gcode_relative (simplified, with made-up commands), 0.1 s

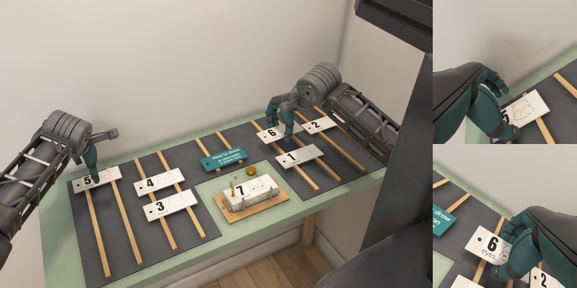R 667 -172 877, 2 1 -100, 99 11 2, 48, tips 15 15 125, 24 77 126, 6 78 125, -10 41 64. L 705 320 872, 2 0 -100, -99 -12 -3, 61, tips 15 -9 124, 24 -84 126, 6 -85 125, -10 -40 66. Base. Camera -22 193 1469, 75 -20 -63, -31 -95 -6

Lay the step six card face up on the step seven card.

T1 G91 G1 X-14.4 Y13.8 Z7.9 A0.0 B0.0 C0.0 S43.7
T2 G91 G1 X0.0 Y0.0 Z0.0 A0.0 B0.0 C0.0 S61.6
